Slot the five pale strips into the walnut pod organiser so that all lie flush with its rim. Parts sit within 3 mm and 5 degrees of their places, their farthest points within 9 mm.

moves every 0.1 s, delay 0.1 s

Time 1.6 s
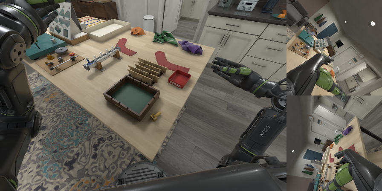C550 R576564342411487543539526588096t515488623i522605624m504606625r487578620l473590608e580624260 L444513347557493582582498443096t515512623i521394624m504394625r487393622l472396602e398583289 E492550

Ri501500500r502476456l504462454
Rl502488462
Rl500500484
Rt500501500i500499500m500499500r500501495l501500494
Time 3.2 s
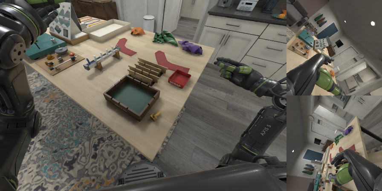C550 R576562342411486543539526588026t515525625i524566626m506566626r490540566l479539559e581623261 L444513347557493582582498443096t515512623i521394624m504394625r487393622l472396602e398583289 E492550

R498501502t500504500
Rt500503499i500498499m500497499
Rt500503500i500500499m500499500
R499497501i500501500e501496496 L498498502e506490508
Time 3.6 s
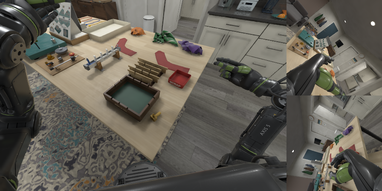C550 R576562342411486543539526588016t515531624i524562625m506562625r490540566l479539559e581623261 L444513347557493582582498443096t515512623i521394624m504394625r487393622l472396602e398583289 E492550

R498489501e501489496 L498490502e506482508
R498481502i500500501e502481497 L498482501e507474508
R498477502e504478497 L498478501e507470509
R498476502e505477498 L498477502e508469510
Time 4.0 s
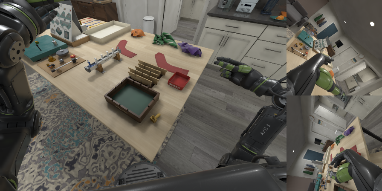C550 R576562342411486543539526588016t515532625i524563626m506562626r490540566l479539559e581624261 L444512347557492582582498443096t515512623i521394624m504394625r487393622l472396602e398584290 E492550

R498479501e503479497 L498480502e507471509
R499483501e500481495 L498484502e506475507
R498491501e497486493 L498491502e505482504
R498498502
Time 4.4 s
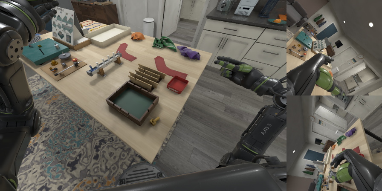C550 R575561342411487543539526588016t515532625i524562626m506562626r490540566l479539559e582624262 L444512347557492582582498443096t515512623i521394624m504394625r487393622l472396602e397583290 E492550

hold
L498502501
hold
hold
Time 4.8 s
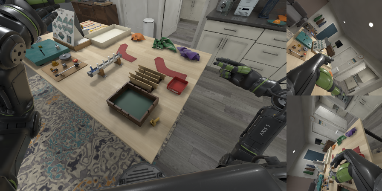C550 R576563342411486543539526588016t515532625i524562626m506562626r490540566l479539559e581623261 L444513347557493582582498443096t515512623i521394624m504394625r487393622l472396602e397583289 E492550

hold
R496497502500499501500
R493492503500497504500e506498498
R490486504501495508500e509496499
R487481504500493511500e511495500
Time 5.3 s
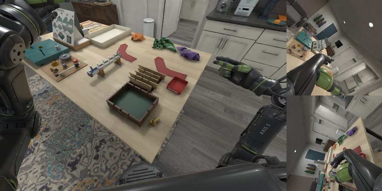C550 R574561342410484541536527589016t515532625i524562626m506562626r490540566l479539559e582623262 L444513347557493582582498443096t515512623i521394624m504394625r487393622l472396602e397583289 E492550

R483476504499491514500e513493502
R481472504499489517500e514491503
R480469504497487520500e516489504
R480467503494484522500e519487505
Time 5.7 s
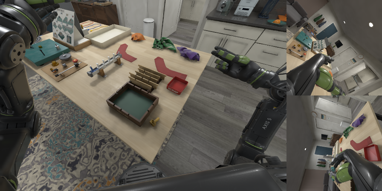C550 R569551343410468531520532593016t515532625i524562626m506562626r490540566l479539559e587619264 L444513347557493582582498443096t515512623i521394624m504394625r487393622l472396602e397583289 E492550

R480466503491482525500e520485505
R480466505486480527500e522483504
R482467507482479529500e522481504
R485470510477478531500e521480504
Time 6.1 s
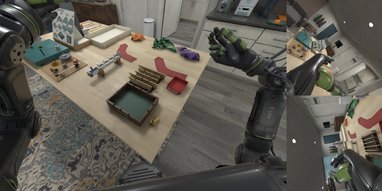C550 R560533343425436513477544587016t515532625i524562626m506562626r490540566l479539559e596612268 L444513347557493582582498443096t515512623i521394624m504394625r487393622l472396602e397583289 E492550

R487475514472477532500e522478503
R490481521468477532500e522476501
R494488527463478533500e522474500
R498496534458479534500e521473498
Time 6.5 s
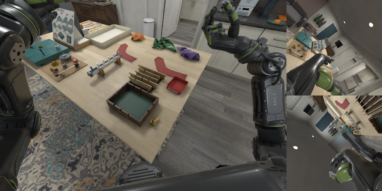C550 R557521349457413524428549550016t515532625i524562626m506562626r490540566l479539559e606600272 L444513347557493582582498443096t515512623i521394624m504394625r487393622l472396602e397583289 E492550

R502505540455482536500e520472497
R507513543455486537500e518473495
R511523545456490537500e515476495
R515531545457496536500e513478495
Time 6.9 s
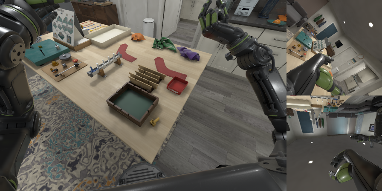C550 R560523367491430571401515502016t515532625i524562626m506562626r490540566l479539559e614586274 L444513347557493582582498443096t515512623i521394624m504394625r487393622l472396602e397583289 E492550

R519539543459501535500e511481494
R523547539460504534500
R527555533460508532500
R531560524461511531500
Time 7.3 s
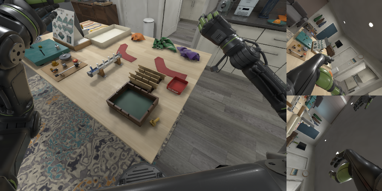C550 R571541386514487598408462508016t515532625i524562626m506562626r490540566l479539559e618577275 L444513347557493582582498443096t515512623i521394624m504394625r487393622l472396602e397583289 E492550

R534563514463514529500
R536564505464517527500
R536562496466519526500e511479485
R535559488468520524500e511477484
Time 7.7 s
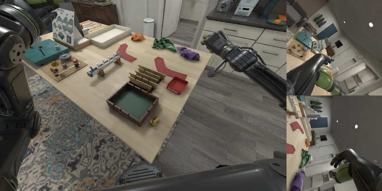C550 R587571392524551583437443553016t515532625i524562626m506562626r490540566l479539559e620570274 L444513347557493582582498443096t515512623i521394624m504394625r487393622l472396602e397583289 E492550

R535555482471521521500e510477485
R531549477473521519500e509480485
R527543473476521517500e508483485
R522537472478519515500e507485485
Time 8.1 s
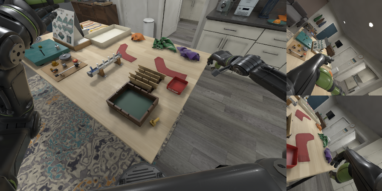C550 R602597382520588544478460589016t515532625i524562626m506562626r490540566l479539559e623564271 L444513347557493582582498443096t515512623i521394624m504394625r487393622l472396602e397583289 E492550

R519531473481517513500e506486487
R515525476484515510500e505489488
R510520479487513508500e505490488
R508515483490510507500
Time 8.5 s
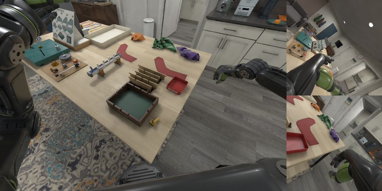C550 R611612369507599513510487599016t515532625i524562626m506562626r490540566l479539559e624560268 L444513347557493582582498443096t515512623i521394624m504394625r487393622l472396602e397583289 E492550

R505510488492507505500
R502507493495504502500
R499503498498502501500
R498501500
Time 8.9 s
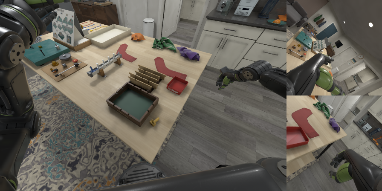C550 R614617362500600501522499597016t515532625i524562626m506562626r490540566l479539559e625559266 L444513347557493582582498443096t515512623i521394624m504394625r487393622l472396602e397583289 E492550

hold
hold
hold
B501502499
B503506498
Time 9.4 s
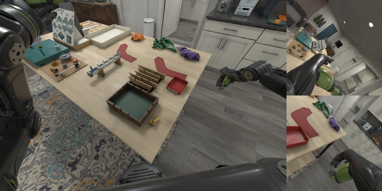C550 R614617361500600500523500597016t515532625i524562626m506562626r490540566l479539559e625559266 L444513347557493582582498443096t515512623i521394624m504394625r487393622l472396602e397583289 E492550

B506512495
B509518493
B513524490
B517530487
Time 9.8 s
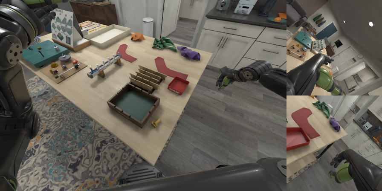C551 R612618360499600500523500597016t515532625i524562626m506562626r490540566l479539559e622559264 L442513346557493582582498443096t515512623i521394624m504394625r487393622l472396602e394583285 E492550

B520537489
B522542490
B523543486
B525545481
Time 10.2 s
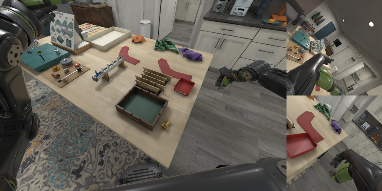C550 R613616363500600501523499597016t515532625i524562626m506562626r490540566l479539559e627560268 L442513348557492582582498443096t515512623i521394624m504394625r487393622l472396602e398585288 E492550

B526548479
B528551478
B529554477
B531557477
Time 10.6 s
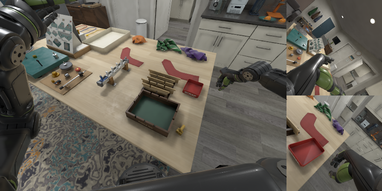C550 R613617361499600500523500597016t515532625i524562626m506562626r490540566l479539559e627559266 L444513347557493582582498443096t515512623i521394624m504394625r487393622l472396602e398584287 E492550

B533561476
B535564476
B534563475
R506502496 B533561475
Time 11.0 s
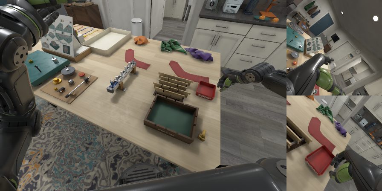C551 R617617359500600500523500597016t515532625i524562626m506562626r490540566l479539559e634558261 L447514345557493582582497443096t515512623i521394624m504394625r487393622l472396602e407583284 E492550

B533561476
B533561476
B533560476
B532559477
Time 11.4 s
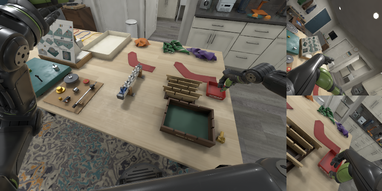C551 R617618359500600500523500597016t515532625i524562626m506562626r490540566l479539559e632558262 L447513345557493582582498443096t515512623i521394624m504394625r487393622l472396602e405583286 E492550

B531557478
B529554479
B527551480
B525548482
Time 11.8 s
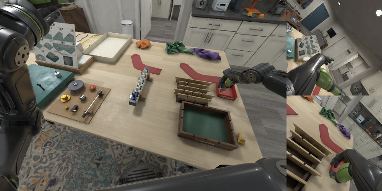C551 R618617359500600500523500597016t515532625i524562626m506562626r490540566l479539559e632558261 L448514345557493582582498443096t515512623i521394624m504394625r487393622l472396602e406583286 E492550

B524544483
B521539484
B519534486
B516530489
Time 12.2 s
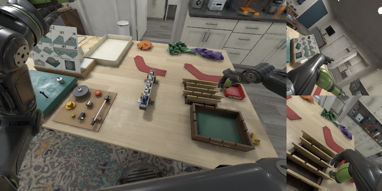C551 R618617359500600500523500597016t515532625i524562626m506562626r490540566l479539559e632558261 L448514345557493582582498443096t515512623i521394624m504394625r487393622l472396602e405583286 E492550

B513525491
B510520492
B507514494
B504508497
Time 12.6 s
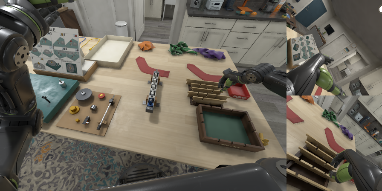C551 R618617359500600500523500597016t515532625i524562626m506562626r490540566l479539559e631558261 L448514345557493582582498443096t515512623i521394624m504394625r487393622l472396602e404583287 E492550

hold
hold
hold
hold
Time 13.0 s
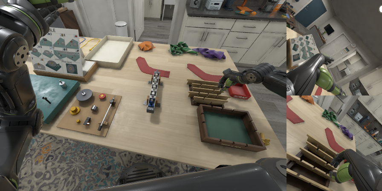C551 R617618359500600500523500597016t515532625i524562626m506562626r490540566l479539559e629558261 L448513345557493582582498443096t515512623i521394624m504394625r487393622l472396602e402583288 E492550

hold
hold
L498501499
hold
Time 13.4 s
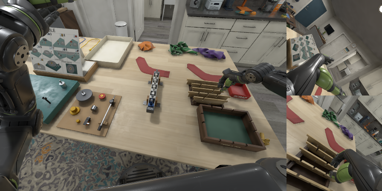C551 R617618359500600500523500597016t515532625i524562626m506562626r490540566l479539559e629558261 L447514345557493582582498443096t515512623i521394624m504394625r487393622l472396602e402583288 E492550

hold
hold
R499500499 E497500
E480498
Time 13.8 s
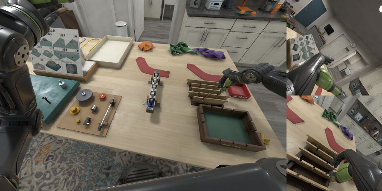C551 R617618359500600500523500597016t515532625i524562626m506562626r490540566l479539559e629558261 L447514345557493582582498443096t515512623i521394624m504394625r487393622l472396602e402583288 E492550

E450496
E416493
E389491
E374490
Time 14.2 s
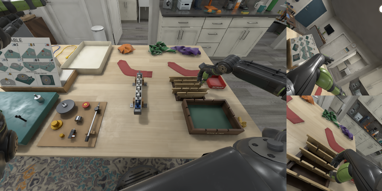C550 R583618383500600500499500600016t515532625i524562626m506562626r490540566l479539559e618559291 L422514329536493593593498464096t515512623i521394624m504394625r487393622l472396602e391583263 E478549

E375490
E392491
E423493
hold
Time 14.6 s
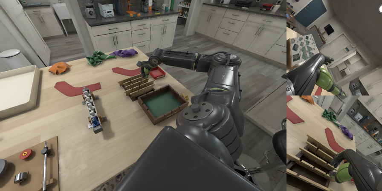C547 R496619404500600500450500586016t515532625i524562626m506562626r490540566l479539559e572560341 L382515277485493599599498515096t515512623i521394624m504394625r487393622l472396602e389584205 E448547

hold
hold
hold
hold
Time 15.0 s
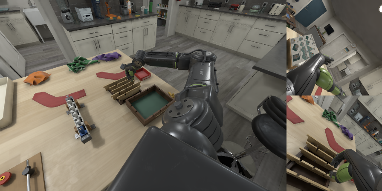C547 R478619403500600500441500581016t515532625i524562626m506562626r490540566l479539559e560560348 L378515265475493597597498525096t515512623i521394624m504394625r487393622l472396602e392584194 E443546

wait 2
R500500496
R498500493500499500500
R496501487500498500500
R494502482500497500500
R495508483
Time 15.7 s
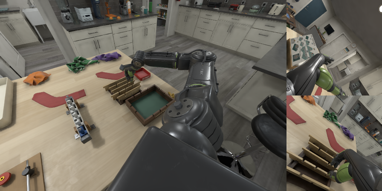C547 R477619400500600500440500580016t515532625i524562626m506562626r490540566l479539559e561560348 L378515265475493597597498525096t515512623i521394624m504394625r487393622l472396602e392584194 E443546

R496514486500498500500
R498520492
R499522496
R500522498
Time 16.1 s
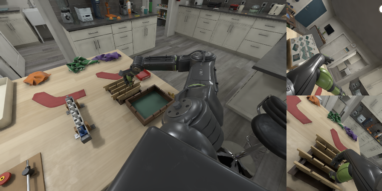C547 R475625395500600500437500578016t515532625i524562626m506562626r490540566l479539559e560560348 L378515265475493597597498525096t515512623i521394624m504394625r487393622l472396602e392584194 E443546

R500520499t500505500i500494500m500494500
R500514499
R501507499t500505500i500493500m500494500
R501503498t500505500i500499499m500500499
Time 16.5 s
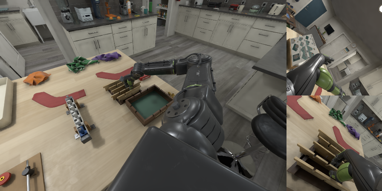C547 R475633395500600500437500578009t515535625i524559626m506559626r490540566l479539559e559563348 L378515265475493597597498525096t515512623i521394624m504394625r487393622l472396602e392584194 E443546

Rt500505500
Rt500505500
Rt500502499i499496499m500498499
Rt500505498i499494499m500495499r500500498l500501499
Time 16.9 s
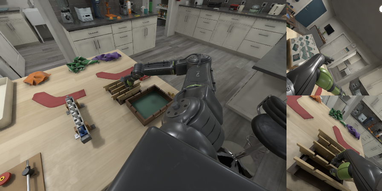C547 R475634395500600500437500578004t515540625i524559626m506560625r490540566l479539559e559563348 L378515265475493597597498525096t515512623i521394624m504394625r487393622l472396602e392584194 E443546

Rt501508496i499491498m500493498r500500497l500500497
R501500498t501509497l501500497
R501495498r500500497l501501497
R501488498r500500497l501501498
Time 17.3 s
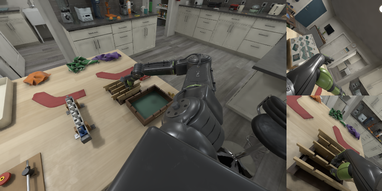C547 R475633395500600499438500578002t516541624i525557626m506558625r490540564l479539557e559563348 L378515265475493597597498525096t515512623i521394624m504394625r487393622l472396602e392584193 E443546

R500473498l500500498
R500462498t501510496i498494498r500500497l500500498
R504461496
R509466492500499500500r500501497l500501498
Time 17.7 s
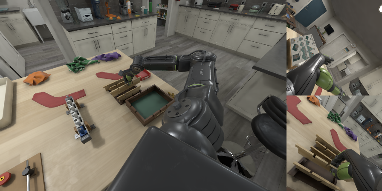C547 R475621394500600500438500578002t516540624i524557626m506557625r490540560l479540554e561560348 L378515265475493597597498525096t515512623i521394624m504394625r487393622l472396602e392584194 E443546

R521479484500497500500
R532492476500496500500
R540499471500496500500r500501498l500501499
R543500468500495500500e531462470
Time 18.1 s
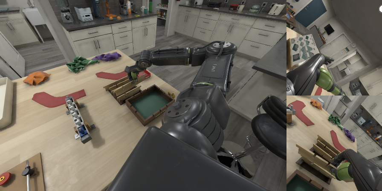C547 R486613387500600500434500575002t515540624i524557626m506557625r490541558l478541552e570549342 L378515265475493597597498525096t515512623i521394624m504394625r487393622l472396602e392584194 E443546

R543501467499495500500e530465466
R543502468499495500500
R542504469500495500500r500501499l500500499
R540506470500495500500
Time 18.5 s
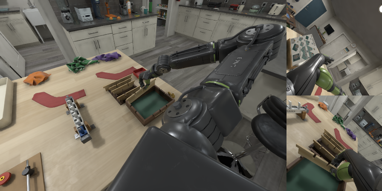C547 R505614373500600500428500570002t515540624i524557626m506557625r490542557l478541551e582533328 L378515265475493597597498525096t515512623i521394624m504394625r487393622l472396602e392584194 E443546

R532507476
R521507483500498500500
R510505491
R503503496
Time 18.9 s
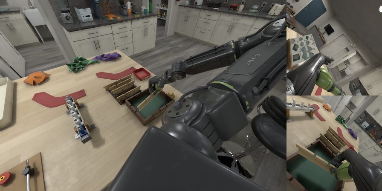C547 R517616364499600500425499567002t515540624i524557626m506557625r490543556l478541551e587524316 L378515266475493597597498525096t515512623i521394624m504394625r487393622l472396602e392584194 E443546

R500502499499500499500
hold
hold
R500501498
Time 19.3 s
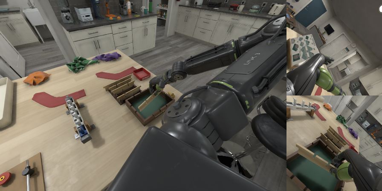C547 R518617364500600499425501566002t515540624i524557626m506557625r490543556l478541551e587523316 L378515266475493597597498525096t515512623i521394624m504394625r487393622l472396602e392584194 E443546

R500502498500500501500t501509497
R500507498501500503500
R500512499501501504500
R499515498501501503500
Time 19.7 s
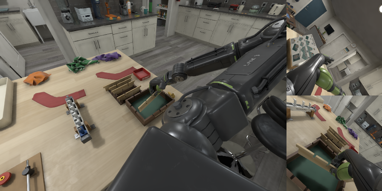C547 R518618364497600500425498567002t515540624i524557626m506557625r490543556l478541551e588525316 L378515266475493597597498525096t515512623i521394624m504394625r487393622l472396602e392584194 E443546

R499515498
R500515498500501500500
R500515498500502500500
R501512498500506500500
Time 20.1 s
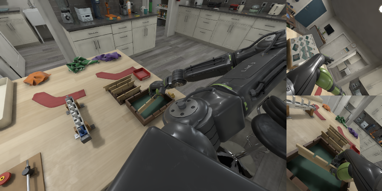C547 R517625364495600500426496568002t515540624i524557626m506557625r490543556l478541551e590533317 L378515266475493597597498525096t515512623i521394624m504394625r487393622l472396602e392584194 E443546

R502509497500510500500
R501507497501510500500
R500505497501509500500
R500504498500506500500
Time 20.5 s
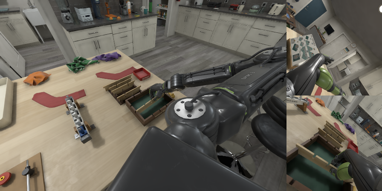C547 R518628363495600501435496576002t515540624i524557626m506557625r490543556l478541551e594542314 L378515266475493597597498525096t515512623i521394624m504394625r487393622l472396602e392584194 E443546

R500503498500503500500
hold
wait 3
R501501499
R502501498
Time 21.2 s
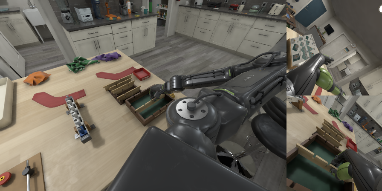C547 R518629363495600502440496580002t515540624i524557626m506557625r490543556l478541551e595545314 L378515266475493597597498525096t515512623i521394624m504394625r487393622l472396602e392584194 E443546

hold
R501500498
hold
Rt500508498
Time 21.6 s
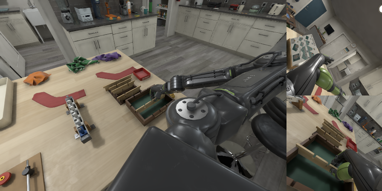C547 R519629363495600502440496580002t515540624i524557626m506557625r490543556l478541551e595545313 L378515266475493597597498525096t515512623i521394624m504394625r487393622l472396602e392584194 E443546

R500501499
R500501499500501499500
hold
R500503500
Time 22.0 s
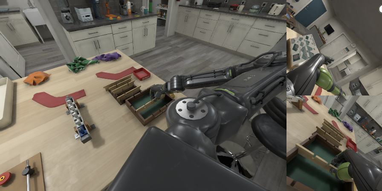C547 R519629363496600502440496580002t515540624i524557626m506557625r490543556l478541551e595545313 L378515266475493597597498525096t515512623i521394624m504394625r487393622l472396602e392584194 E443546

R500506500
R500508499
R500509499
R501510499
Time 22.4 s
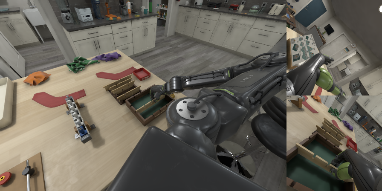C547 R518631363496600502440496580002t515540624i524556626m506557625r490543556l478541551e595546314 L378515266475493597597498525096t515512623i521394624m504394625r487393622l472396602e392584194 E443546

R501509499
R500507499
hold
hold
